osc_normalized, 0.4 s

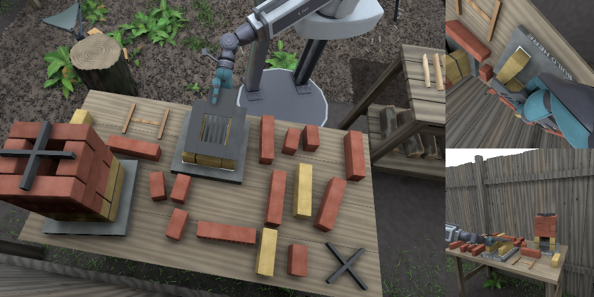R 377 -539 190, 93 -33 18, 16 -9 -98, 5, tips 17 50 118, 20 70 124, 4 70 125, -12 67 121, -27 60 108. Base. Camera 948 -651 990, -42 12 -90, 19 98 4

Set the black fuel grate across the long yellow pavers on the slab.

[-0.001, -0.027, -0.034, -0.012, 0.008, 0.013, 1.00, 0.000, 0.000, 0.000, 0.000, 0.000, 0.000, 0.000, 0.000, 0.000, 0.000, 0.000, 0.000, 0.000, 0.000, 0.000, 0.000, 0.000, 0.000]
